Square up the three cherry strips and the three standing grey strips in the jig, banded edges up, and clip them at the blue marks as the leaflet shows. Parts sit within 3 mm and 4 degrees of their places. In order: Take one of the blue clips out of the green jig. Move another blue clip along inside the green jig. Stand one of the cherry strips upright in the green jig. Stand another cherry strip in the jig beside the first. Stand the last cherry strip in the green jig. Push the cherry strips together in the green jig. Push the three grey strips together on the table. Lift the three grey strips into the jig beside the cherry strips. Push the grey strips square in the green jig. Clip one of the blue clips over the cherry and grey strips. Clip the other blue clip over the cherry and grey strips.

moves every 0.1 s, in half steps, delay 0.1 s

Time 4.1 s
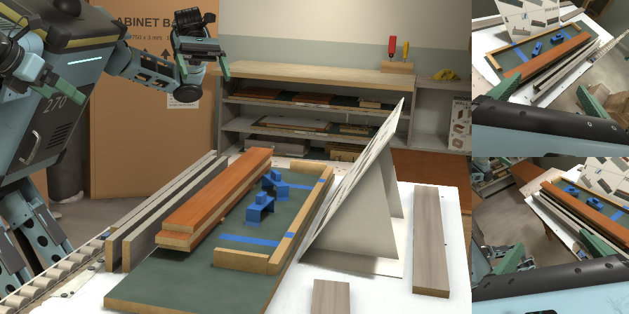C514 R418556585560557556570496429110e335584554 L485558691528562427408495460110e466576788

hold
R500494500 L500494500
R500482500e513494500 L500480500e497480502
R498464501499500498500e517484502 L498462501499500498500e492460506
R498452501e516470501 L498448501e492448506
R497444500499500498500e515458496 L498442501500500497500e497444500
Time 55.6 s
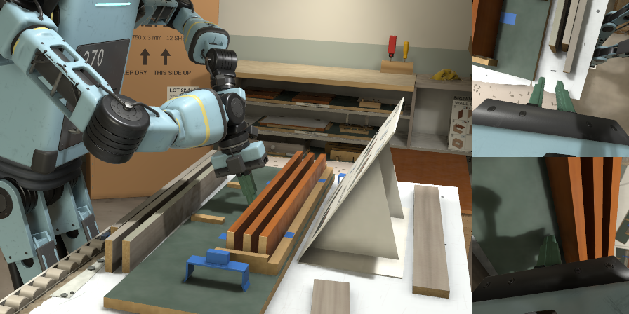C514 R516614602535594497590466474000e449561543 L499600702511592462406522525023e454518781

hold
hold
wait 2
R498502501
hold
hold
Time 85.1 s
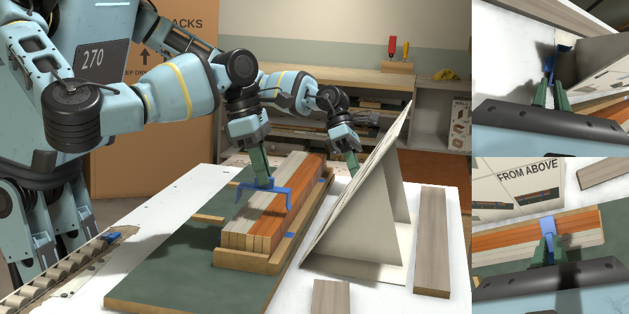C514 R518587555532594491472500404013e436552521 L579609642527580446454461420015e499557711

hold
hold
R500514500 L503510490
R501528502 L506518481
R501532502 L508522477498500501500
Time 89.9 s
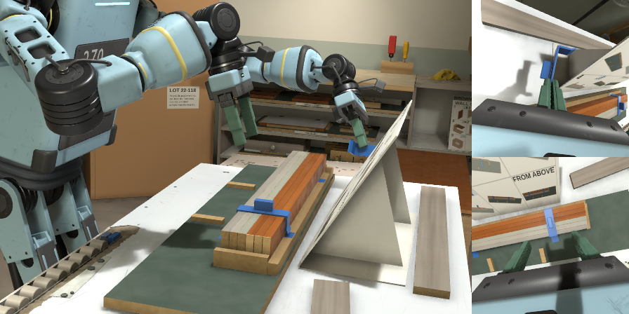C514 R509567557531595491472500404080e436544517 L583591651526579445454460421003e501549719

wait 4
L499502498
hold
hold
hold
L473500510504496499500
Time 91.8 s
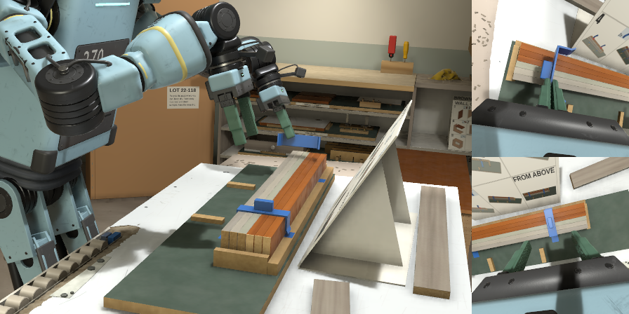C514 R509567557531594491472500404080e436544517 L537589666543587475474486405003e485552750

L400500533518486497500
L410516530516486498500
L425538524513486498500
L460562513509492498500
L493578500e483522498
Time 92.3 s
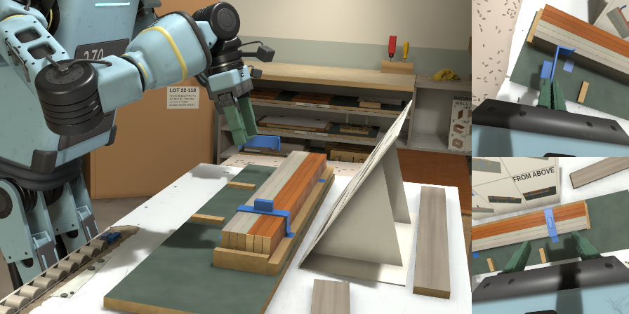C514 R508567557531595491472500404080e436544517 L513596674548587493486500401003e478557754

L508578497
L509564498
L503548500
L502528499500500500513
L499514498
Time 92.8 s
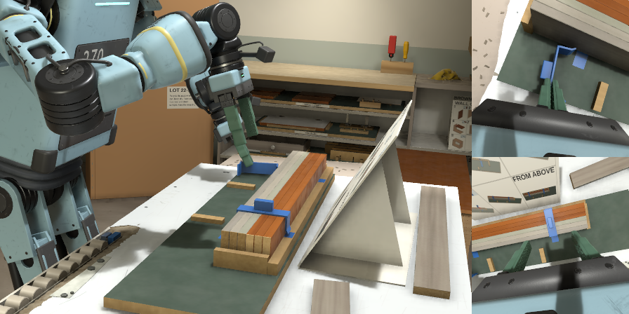C514 R509567557531595491472500404080e436544517 L515612674548588494486500401007e475561753

hold
hold
hold
hold
L500498500
L500474500
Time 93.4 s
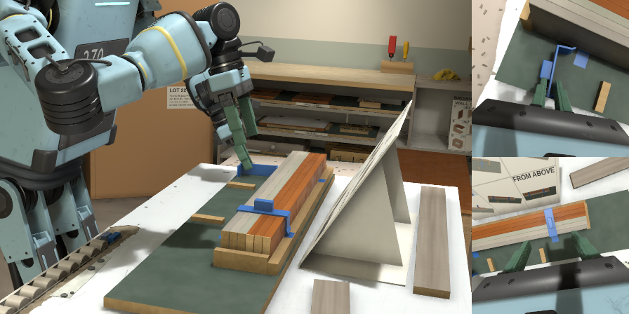C514 R509567557531595491472500404080e436544517 L515612674548588494486501401016e475561753

L501446502498498501500
L502432503493490508500
L502434509489482516500
L504454515482470526500
L506480518474460535540
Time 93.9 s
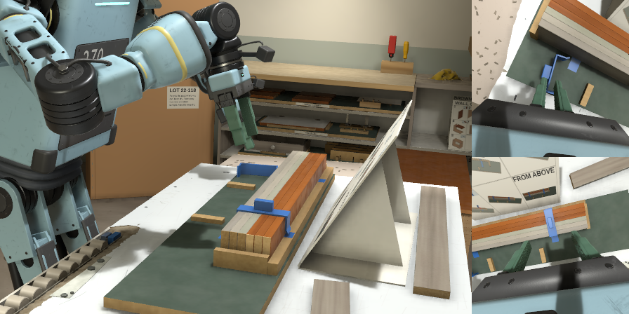C514 R509567557531594491472500404080e436544517 L515598675541591493496494400016e478557754

L507494520471456537500e492480523
L506494518471456537500
L505492516472456539500
L505492516472456539500
L506492518472456539500
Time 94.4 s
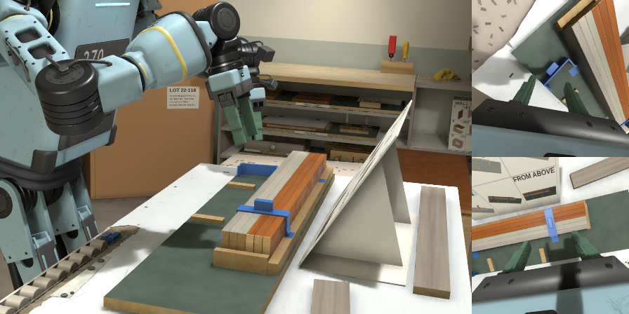C514 R509567557531594491472500404080e436544517 L516595680513597479542475413056e476552759

L508492517471456537500
L509490516472456536500
L508490514473458538500
L508498511472458539500
L512510506471456537500
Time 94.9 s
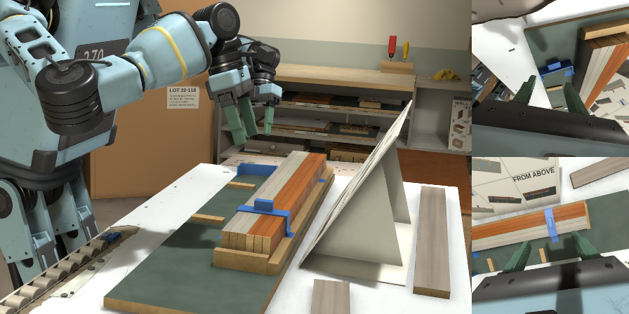C514 R509567557531595491472500404080e436544517 L519593684493589455581478446056e471550765

L513530498472456536500
L513544490474460535500
L509544488479468528500
L507534492486476518500
L504518495492488509500
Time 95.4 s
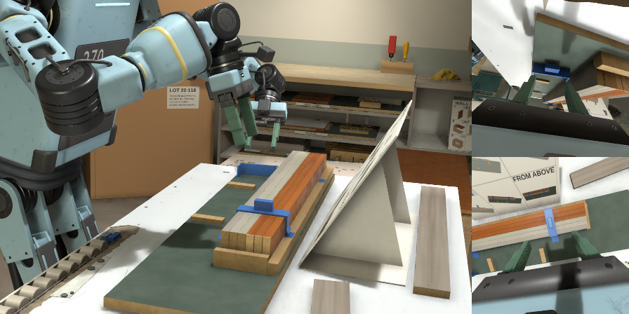C514 R509567557531595491472500404080e436544517 L522603682489572432599499483056e465556765

hold
hold
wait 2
L500516493
L498530484
L497534480
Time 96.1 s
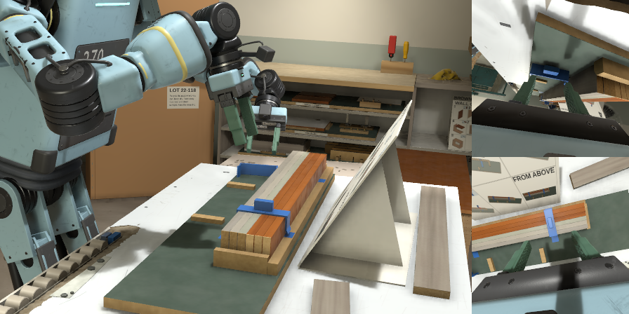C514 R509567557531594491472500404080e436544517 L522605681489571430599500485056e465557764

L498530481503498500494
L498526484
L500520487
L500516490
L498514491
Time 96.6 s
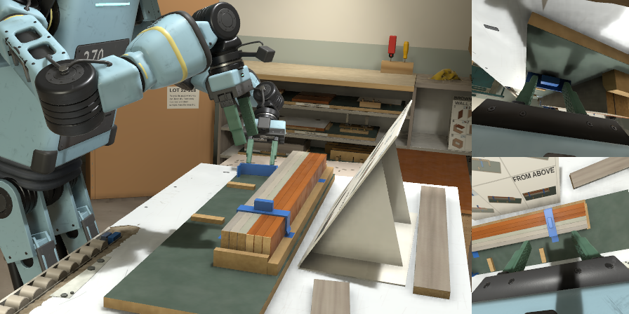C514 R509567557531595491472500404080e436544517 L521612677489572431599501485050e466562760

L499508496
hold
L500500500
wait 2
L500500500500500500460
L500500500500500500460
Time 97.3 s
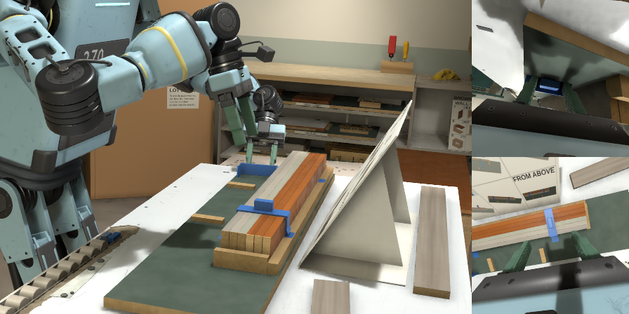C514 R509567557531595491472500404080e436544517 L521614676489572431599501485047e466563759

L500500500500500500460
hold
L500484500499504496500
L500458500498510491500
L500432500498516487500
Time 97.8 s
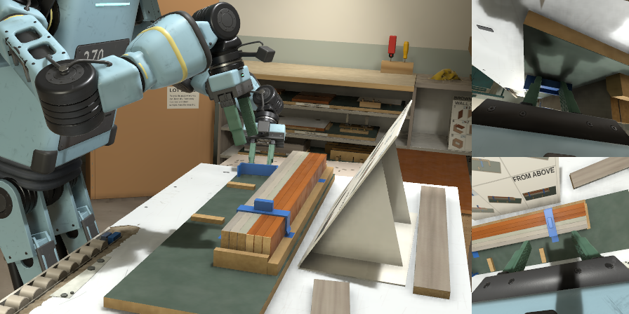C514 R509567557531595491472500404080e436544517 L521613676489572431599499484035e466563760

L500418500497520482500
L502420496495528474500
L506436491493538465500
L507456490491546459500
L509464488492548456500
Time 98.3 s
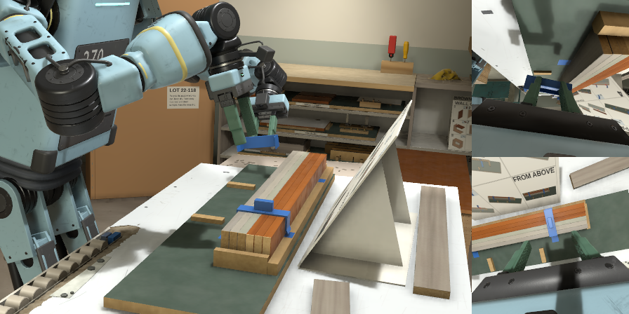C514 R509567557531594491472500404080e436544517 L521594675489571431590478462035e469556763

L510468487492546456500
L509470486493546458500
L509470486491546459500
L509470486490546457500
L511474484492546456500
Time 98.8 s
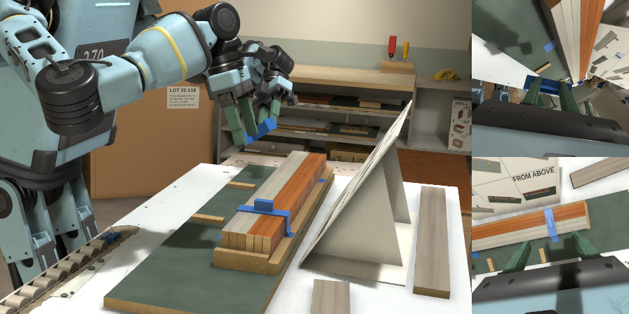C514 R509567557531595491472500404080e436544517 L524585671486571431550444433035e473557759

L514480482492546456500
L518486481490546457500
L523494478490546457500
L526496475490544457500
L525498474490544457500
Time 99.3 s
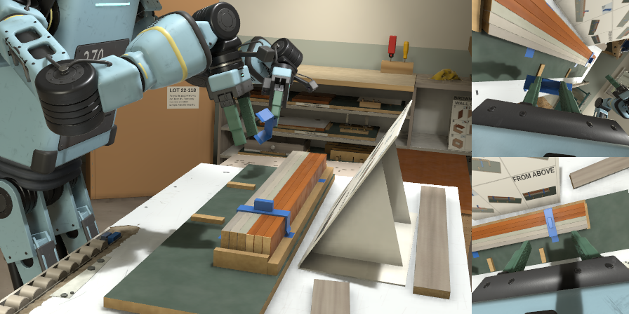C514 R509567557531595491472500404080e436544517 L528580666484570431492429430035e479558752

L525500474491546454500
L525500474491546454500
L526500475490546457500
L526498475490546457500
L526498475490546457500
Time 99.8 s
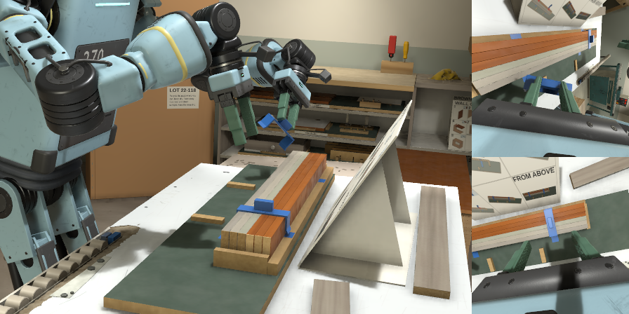C514 R509567557531595491472500404080e436544517 L535580659483570431438438452035e485560743

L525500476489546456500
L520502480489546456500
L518502484487546457500
L516502485487546457500
L515502486487546457500
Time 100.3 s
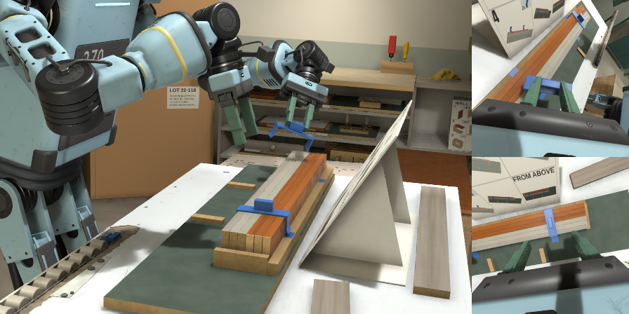C514 R509567557531595491472500404080e436544517 L541580653481570432406468493035e491559734

L513508488490542460500
L513514490492532469500
L507522492494520479500
L503528498498510491500
L500526500
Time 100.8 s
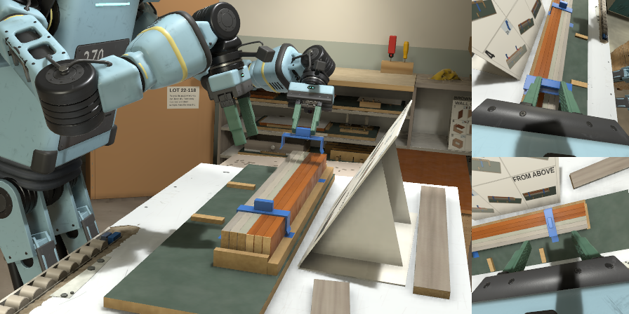C514 R509567557531595491472500404080e436544517 L545583650480570432404499528035e493559730

L500512500
hold
hold
hold
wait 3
L498514501
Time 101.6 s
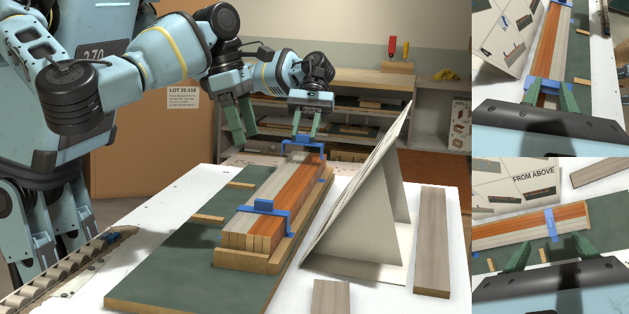C514 R509567557531595491472500404080e436544517 L545587650479571432404500529035e492560729

L498528501
L498532501
L500528500
L500528500502500499500
L500528500
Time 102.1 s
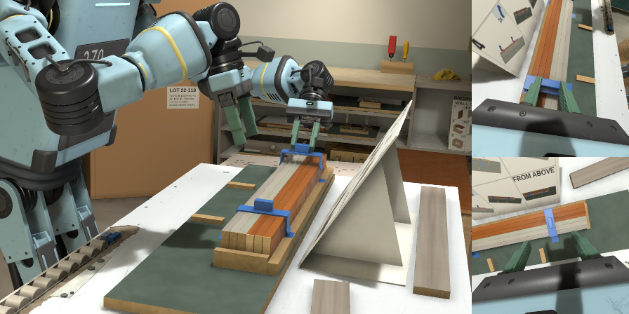C514 R509567557531595491472500404080e436544517 L545593650479571432404500529035e491562729

L500528500
L500526500
L500516500
L501506502
hold
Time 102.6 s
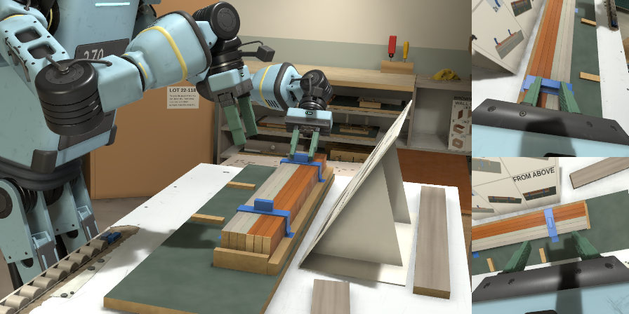C514 R509567557531594491472500404080e436544517 L545599650479571432404500529035e490564728

hold
L500500500500500500500
hold
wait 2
L501500502500500500520
hold
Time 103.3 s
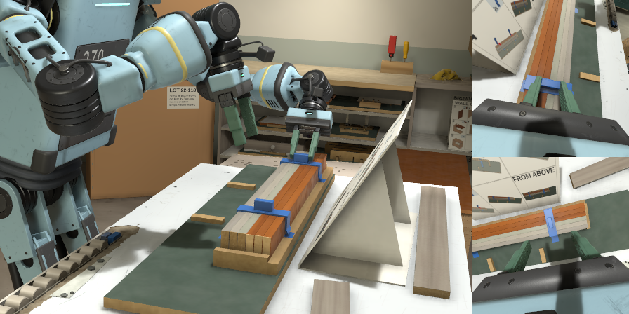C514 R509567557531595491472500404080e436544517 L544599650479571432404499529035e490564728

hold
hold
hold
L500484500502500499500
L500464500
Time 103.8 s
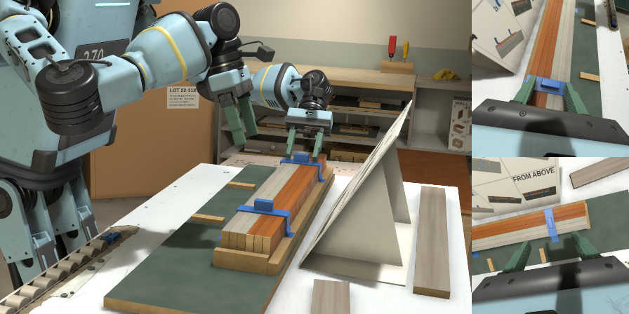C514 R509567557531595491472500404080e436544517 L545598650479571432404499529055e490564728

L497444502506498495500
L491432504511498492525
L486430505518500487500
R500500500 L485436506524500485500
L485442506524498485500
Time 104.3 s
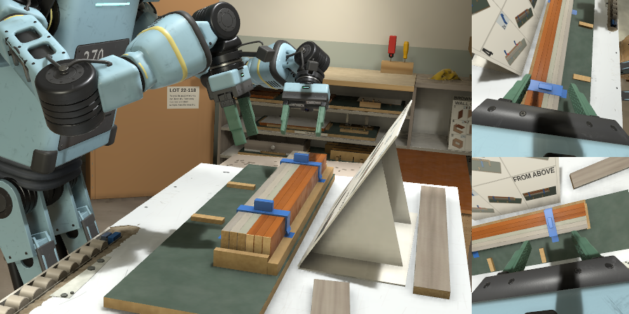C514 R509567557531595491472500404080e436544517 L542581652487581442404505528080e493556733

L486446505522498486500
L489458506519500488500
L494470505514500492500
L495484504
L497494500502500499500
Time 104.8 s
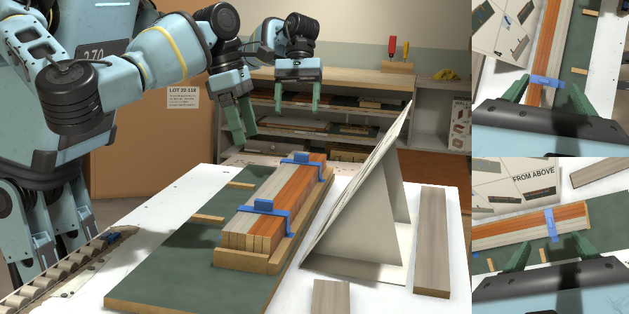C514 R509567557531595491472500404080e436544517 L540571653496589455405510528080e496550734

hold
hold
hold
hold
hold
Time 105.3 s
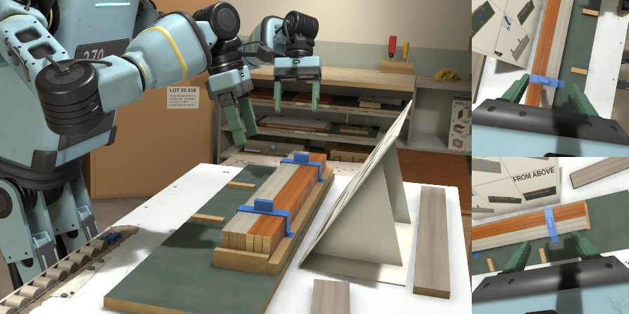C514 R509567557531595491472500404080e436544517 L540570653496589455405510528080e497550734

hold
hold
hold
hold
